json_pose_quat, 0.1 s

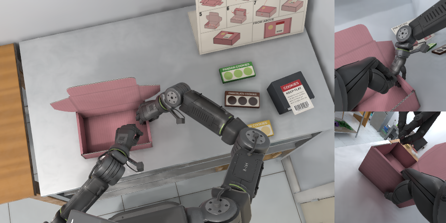R 474 -112 22, 0 8 -100, -2 100 8, 9, tips 13 33 103, 18 55 105, 4 54 104, -11 53 102, -23 52 92. L 406 -70 127, 18 -41 -90, -93 22 -29, 0, tips 11 -37 100, 19 -39 104, 3 -41 105, -10 -42 102, -23 -43 92. Base. Camera 83 -89 1402, 28 -7 -96, -23 -97 0
{"right": {"position": [0.474, -0.112, 0.022], "rotation": [0.001, 0.011, -0.999, -0.038], "gripper": 0.009, "thumb": [0.013, 0.033, 0.103], "index": [0.018, 0.055, 0.105], "middle": [0.004, 0.054, 0.104], "ring": [-0.011, 0.053, 0.102], "little": [-0.023, 0.052, 0.092]}, "left": {"position": [0.406, -0.070, 0.127], "rotation": [0.051, 0.584, -0.779, 0.223], "gripper": 0.000, "thumb": [0.011, -0.037, 0.100], "index": [0.019, -0.039, 0.104], "middle": [0.003, -0.041, 0.105], "ring": [-0.010, -0.042, 0.102], "little": [-0.023, -0.043, 0.092]}, "base": [0.000, 0.000, 0.000]}

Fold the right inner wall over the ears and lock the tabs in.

{"right": {"position": [0.474, -0.112, 0.025], "rotation": [0.000, 0.010, -0.999, -0.038], "gripper": 0.013, "thumb": [0.013, 0.030, 0.103], "index": [0.018, 0.058, 0.105], "middle": [0.004, 0.056, 0.104], "ring": [-0.011, 0.057, 0.102], "little": [-0.023, 0.057, 0.092]}, "left": {"position": [0.405, -0.070, 0.134], "thumb": [0.010, -0.033, 0.101], "index": [0.020, -0.042, 0.105], "middle": [0.003, -0.040, 0.105]}}
